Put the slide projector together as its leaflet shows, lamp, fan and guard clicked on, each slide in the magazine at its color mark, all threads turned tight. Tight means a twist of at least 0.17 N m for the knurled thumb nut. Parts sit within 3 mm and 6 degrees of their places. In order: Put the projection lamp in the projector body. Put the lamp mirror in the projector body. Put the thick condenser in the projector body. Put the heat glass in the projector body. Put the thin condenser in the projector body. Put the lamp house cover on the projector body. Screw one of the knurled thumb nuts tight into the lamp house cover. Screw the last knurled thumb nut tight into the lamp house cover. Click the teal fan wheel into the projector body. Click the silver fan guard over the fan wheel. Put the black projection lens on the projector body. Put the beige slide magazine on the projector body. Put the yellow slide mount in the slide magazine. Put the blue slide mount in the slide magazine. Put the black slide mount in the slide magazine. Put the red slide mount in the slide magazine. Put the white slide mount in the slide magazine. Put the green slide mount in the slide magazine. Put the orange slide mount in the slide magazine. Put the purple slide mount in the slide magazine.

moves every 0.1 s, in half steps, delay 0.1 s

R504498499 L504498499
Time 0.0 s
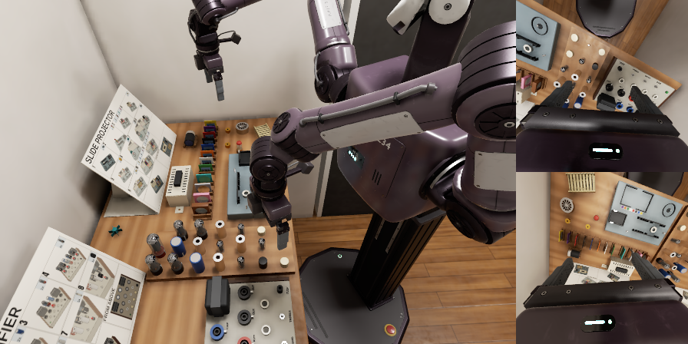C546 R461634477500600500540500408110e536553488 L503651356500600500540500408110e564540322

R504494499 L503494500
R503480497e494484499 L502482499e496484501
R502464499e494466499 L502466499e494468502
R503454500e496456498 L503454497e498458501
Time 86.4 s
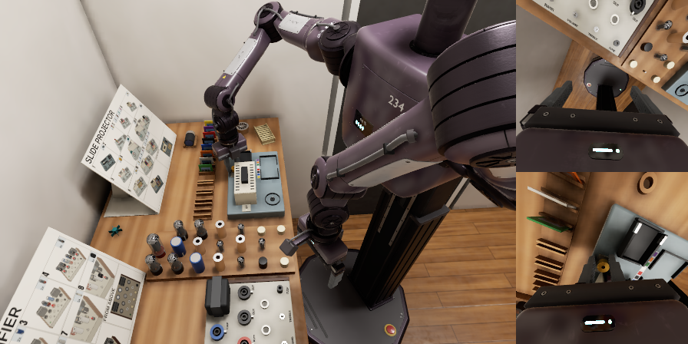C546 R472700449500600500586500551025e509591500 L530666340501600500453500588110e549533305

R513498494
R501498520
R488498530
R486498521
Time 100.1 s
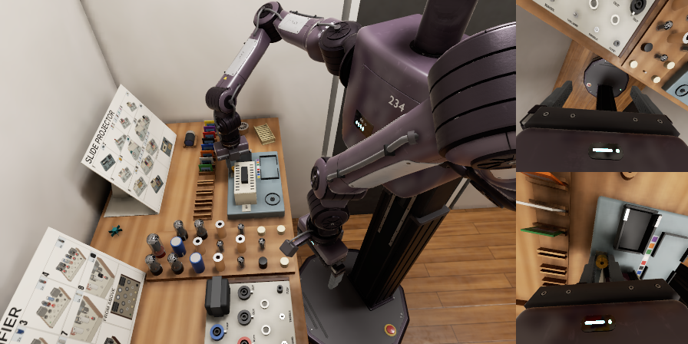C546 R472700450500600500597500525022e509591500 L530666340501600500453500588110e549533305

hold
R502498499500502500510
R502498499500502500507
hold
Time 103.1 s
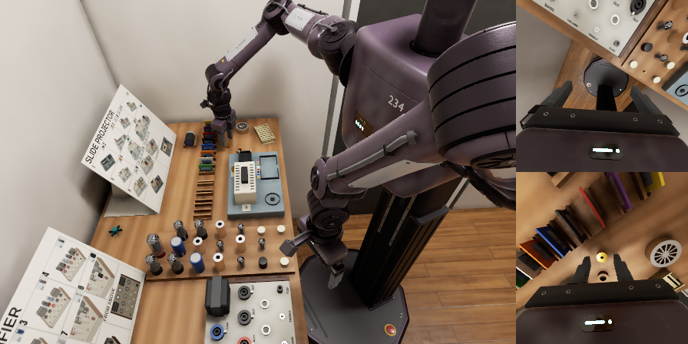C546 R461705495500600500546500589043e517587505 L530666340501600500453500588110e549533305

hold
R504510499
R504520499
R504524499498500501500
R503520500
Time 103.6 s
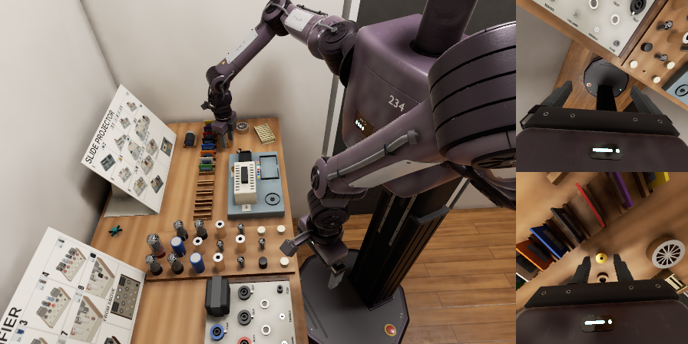C546 R461709495500600500546500589043e516588504 L529666340501600500453500588110e549533305

R502510499500500500500
R502502499
hold
R504498499500500500468
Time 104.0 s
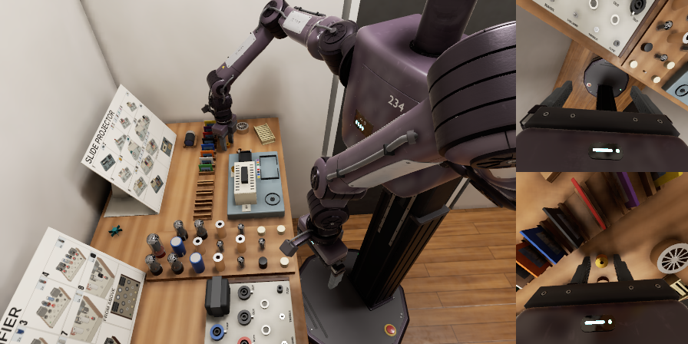C546 R461711495500600500546500589043e515589503 L530666340501600500453500588110e549533305

hold
hold
hold
hold
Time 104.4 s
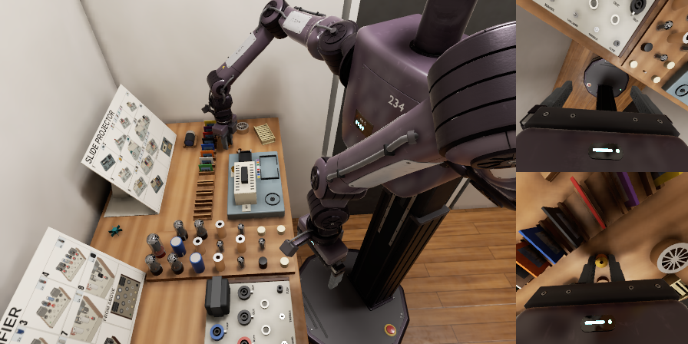C546 R461711495500600500546500589021e515589503 L530666340501600500453500588110e549533305

R502496499
hold
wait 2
R503484500
R503468500
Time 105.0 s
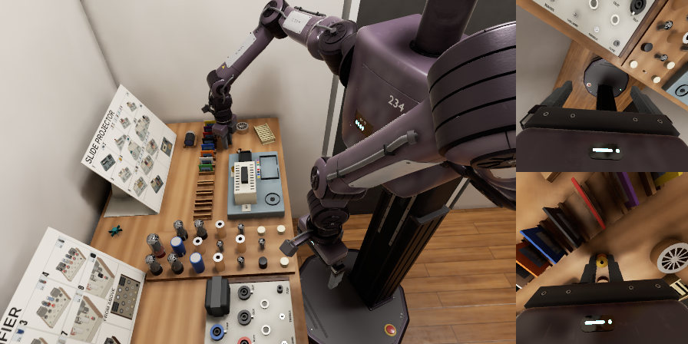C546 R461710495500600500546500589020e516589504 L529666340501600500453500588110e549533305

R502444499
R503424497
R505424491500494500500
R508436478500486500500
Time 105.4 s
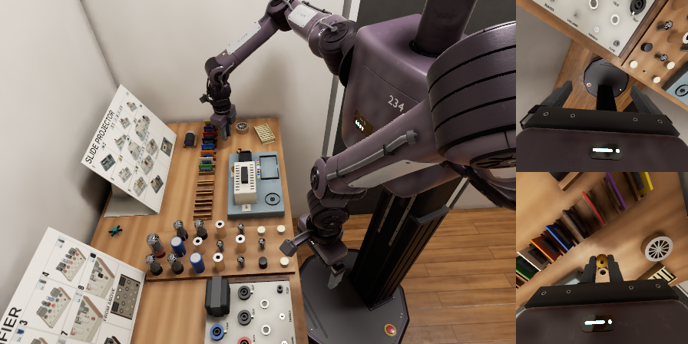C546 R461696495500600500544500590020e522583507 L530666340501600500453500588110e549533305

R514448453500470500500
R520456430500454500500
R523466414500442500500
R525474407499438498500
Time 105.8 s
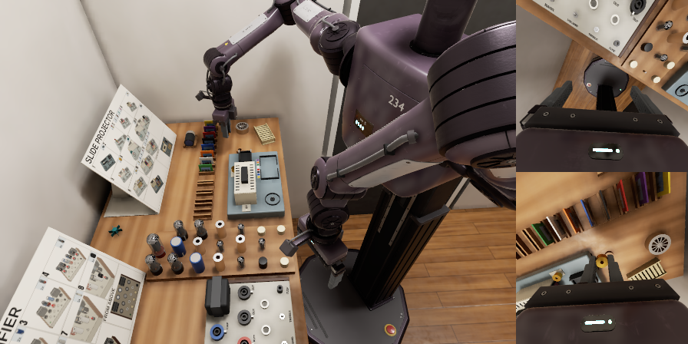C546 R466685478500600500507500600020e525581508 L530666340501600500453500588110e549533305

R529478405499436498500
R527478403500434500500
R527480403500434500500
R527480403500436500500
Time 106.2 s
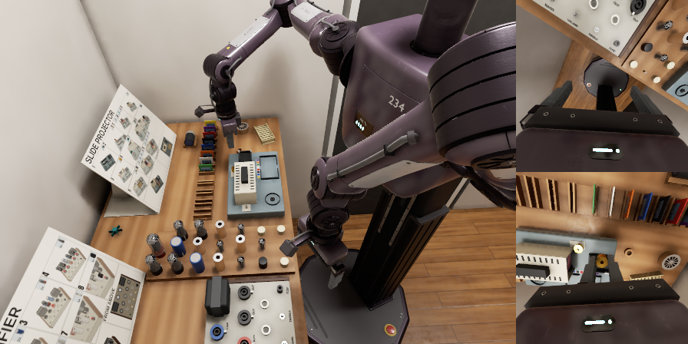C546 R471681457500600500458500591020e520583506 L530666340501600500453500588110e549533305

R526478405500436500500
R526478405500436500500
R527480403500436500500
R526480405500436500500e436520456
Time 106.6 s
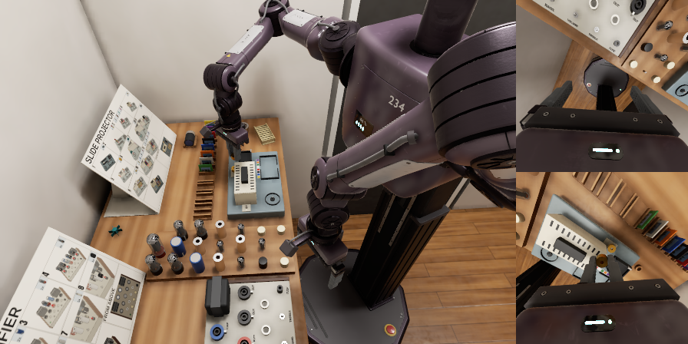C546 R477677436500600500419500559020e510589500 L530666340501600500453500588110e549533305

R526478405500434500500e433518446
R526478405500436500500e430512436
R530488409500438497500e432504432
R525496416499444498500e439494431
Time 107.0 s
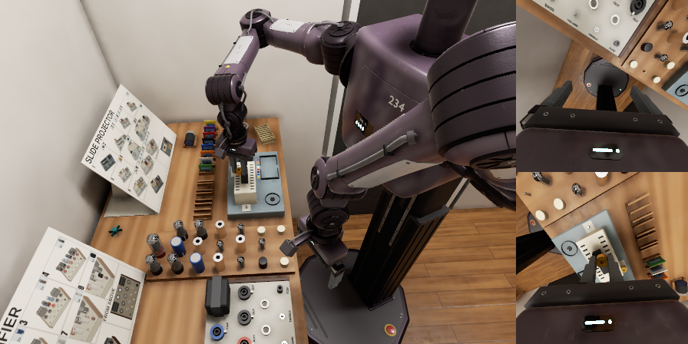C546 R481673417500600500402500519020e495591487 L530667340501600500453500588110e549533305

R520514435500458500500e452492441
R513532459500472500500e467494452
R508550481498486501500e482498471
R503560495498496501500e489502483
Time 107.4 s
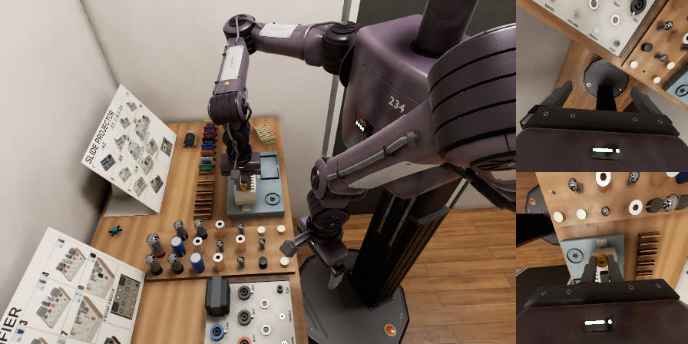C546 R484681407500600500400500496020e487590477 L530666340501600500453500588110e549533305

R503550500e493504488
R503534500
R504516499
R504504499
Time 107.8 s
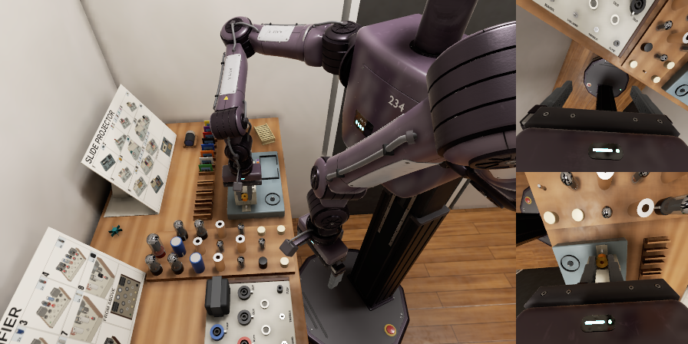C546 R484689407500600500400500496020e486591475 L529666340501600500453500588110e549533305

hold
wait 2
R503498503
R502500506
R503504503
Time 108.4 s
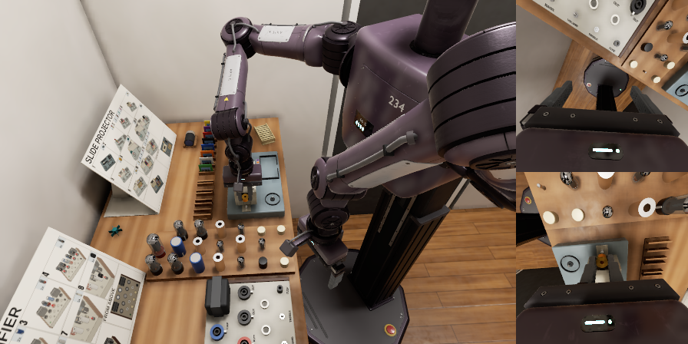C546 R484689408500600500400500496020e487591476 L530666340501600500453500588110e549533305

R503508500
R503508500
R503508500
R502510499
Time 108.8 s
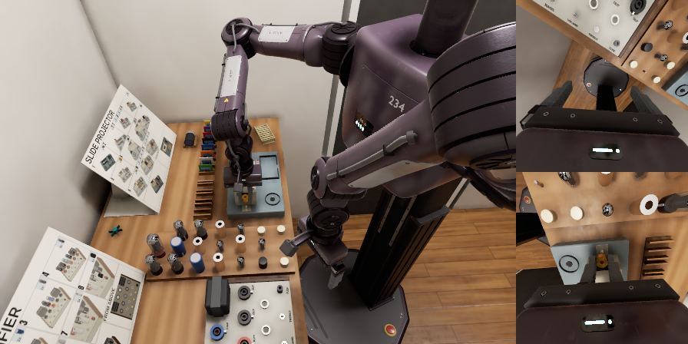C546 R484691408500600500400500496020e487592476 L530666340501600500453500588110e549533305

R502510499
R503508500
R504508499
R504510499
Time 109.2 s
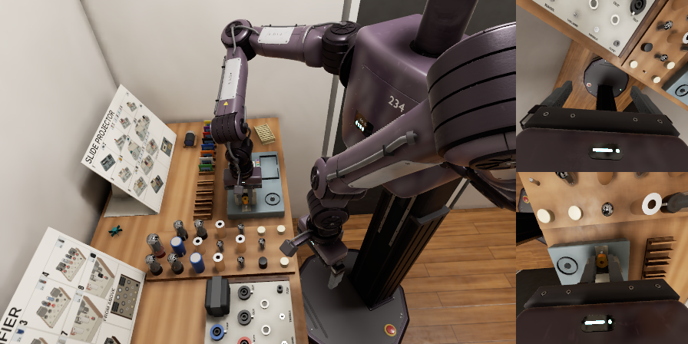C546 R484694408500600500400500496020e487593475 L530666340501600500453500588110e549533305

R502510499
R502508499
R503508500
R503508500
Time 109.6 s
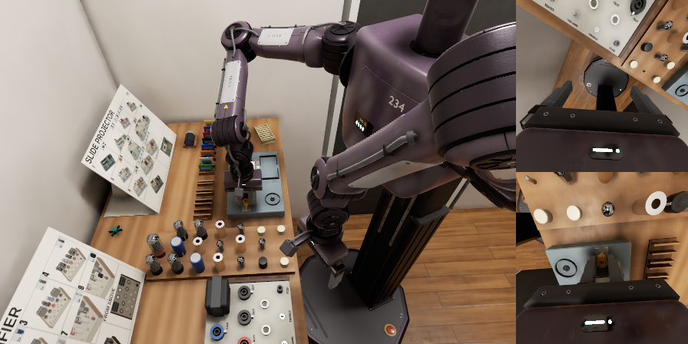C546 R484696408500600500400500496020e486594475 L530666340501600500453500588110e549533305

R502508499
R502508499
R502510499
R504510499
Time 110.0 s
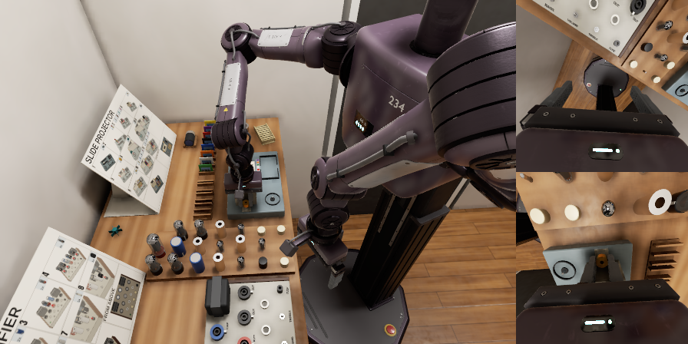C546 R484698408500600500400500496020e486595474 L530666340501600500453500588110e549533305

R504508499
hold
R503498500
hold
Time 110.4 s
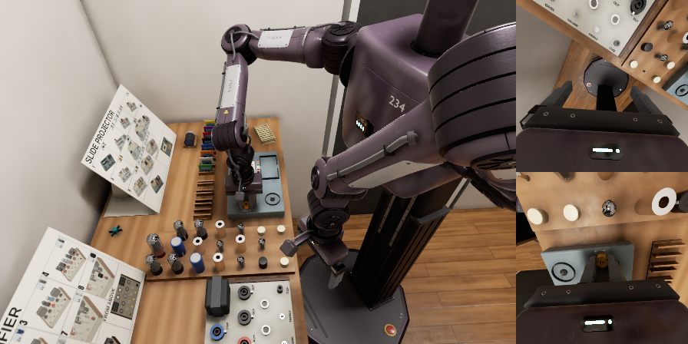C546 R484699408500600500400500496020e486596474 L530667340501600500453500588110e549533305

hold
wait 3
R502498499500500500510
R502498499500500500504
hold
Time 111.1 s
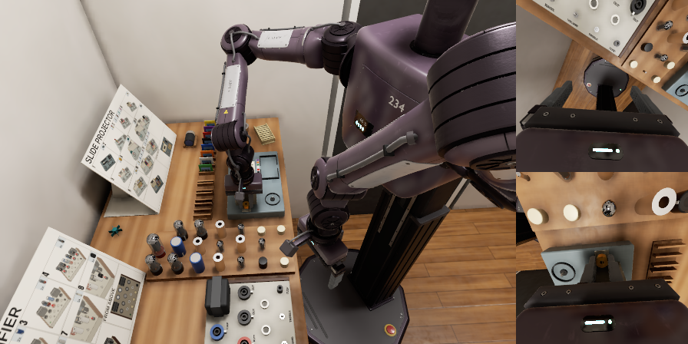C546 R484699408500600500400500496020e486596474 L530666340501600500453500588110e549532305

R500502500
R497506500
R498504491
R501500479
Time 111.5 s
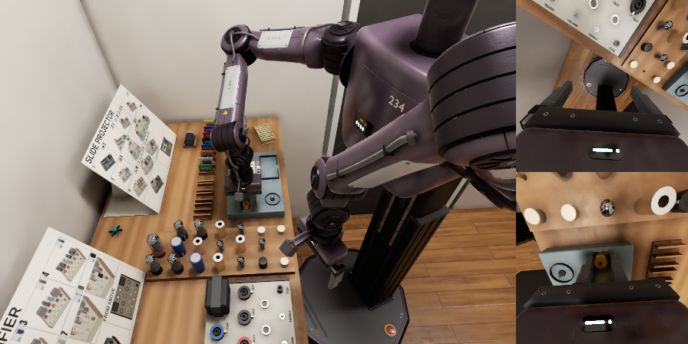C546 R483700407500600500400500496030e486596473 L529666340501600500453500588110e549533305

R506498479
R514498489
R511498504
R508500522
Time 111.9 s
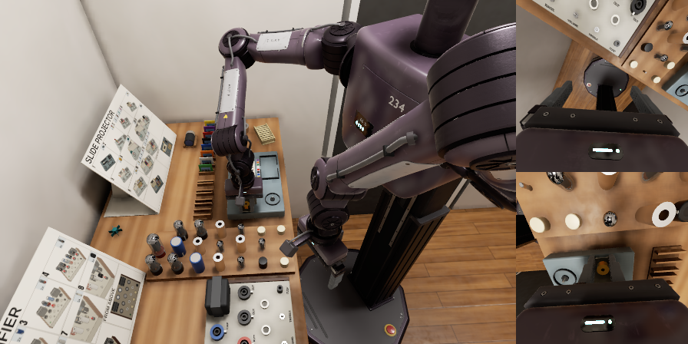C546 R484700406500600500400500496025e485597471 L529667340501600500453500588110e549533305

R502500524
R496500514
R495498497
R497498477
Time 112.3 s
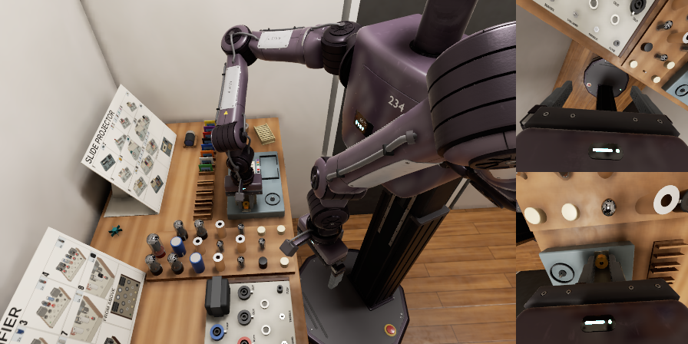C546 R483701408500600500400500496025e486596473 L530666340500600500453500588110e549532305

R503498475
R509498485
R511498504
R508498522
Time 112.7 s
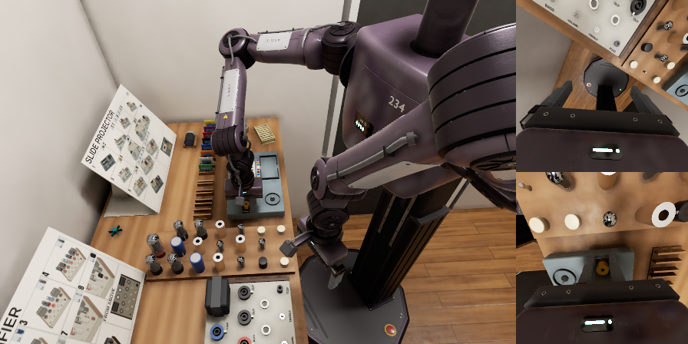C546 R484700405500600500400500496025e485597471 L529667340501600500453500588110e549533305

R503498526
R496498514
R493498495
R496498475
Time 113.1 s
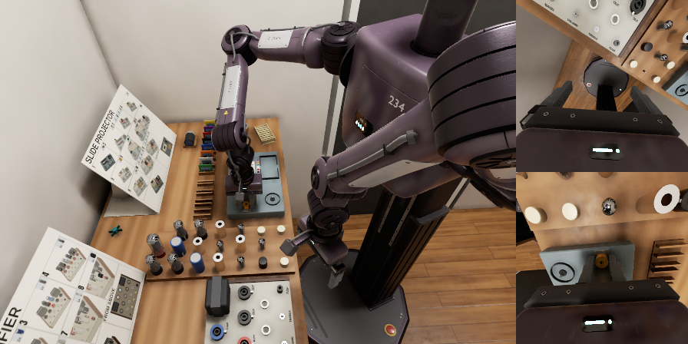C546 R484700408501600500400501496025e486597473 L530666340500600500453500588110e549532305

R503498475
R509498485
R511500504
R508500522
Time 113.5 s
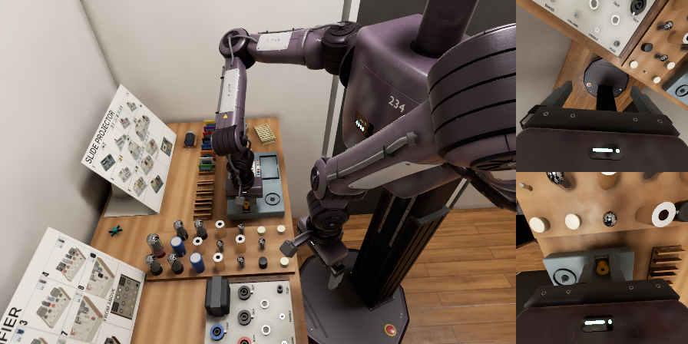C546 R484700405500600500400500496024e485597471 L529667340501600500453500588110e549533305

R502498524
R496498514
R493498495
R497498477
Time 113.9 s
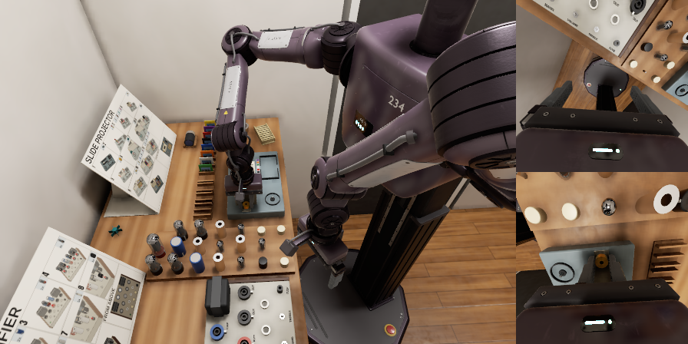C546 R483700408501600500400501496025e486597474 L530666341500600500453500588110e549532305

R503498475
R510498484
R510498502
R508500522
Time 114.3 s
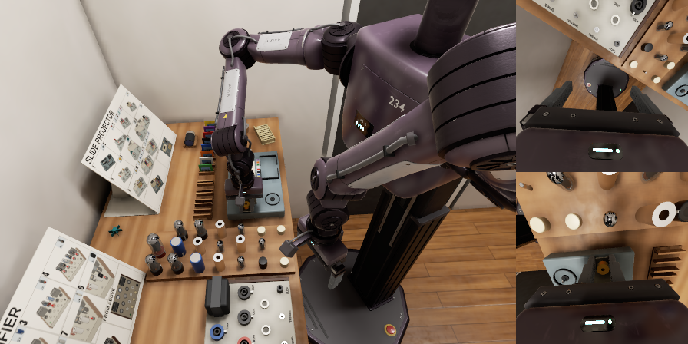C546 R484700406500600500400500496024e485597472 L529667340501600500453500588110e549533305

R502500524
R496498514
R493498495
R497498477
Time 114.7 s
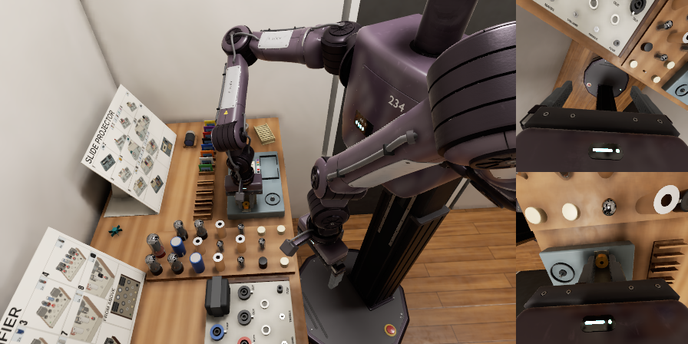C546 R484700408501600500400501496025e486597474 L530666341500600500453500588110e549532305

R503498475
R509498485
R511500504
R508500522
